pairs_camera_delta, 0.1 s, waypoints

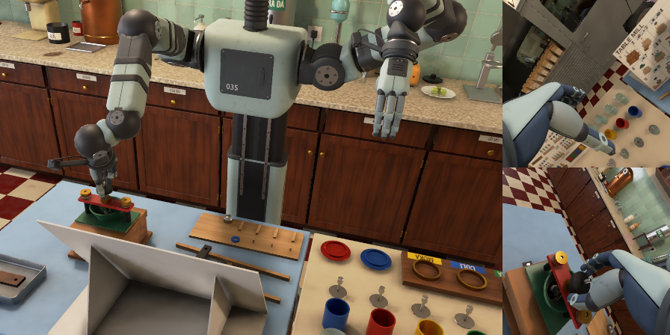R -354 49 1054, -6 86 51, -15 -52 84, 43, tips 12 12 104, 20 68 105, 5 68 105, -8 35 49. L 243 -88 831, -6 86 51, 25 -48 84, 81, tips 13 10 103, 18 -89 104, 3 -89 105, -11 -90 102. Base. Camera 776, 6 -86 -51

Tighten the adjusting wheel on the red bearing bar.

R: position x=+2 y=-1 z=+0 rotation rx=+1.6 ry=-23.6 rz=-13.8 grip=+1 thumb thumb_x=+0 thumb_y=-1 thumb_z=+0 index index_x=+0 index_y=+0 index_z=+0 middle middle_x=+0 middle_y=+1 middle_z=+0 ring ring_x=+0 ring_y=-1 ring_z=+4 | L: position x=+0 y=-1 z=+1 rotation rx=-0.1 ry=+0.0 rz=+0.0 | base forward=-1 left=+0 turn_left=+0.0
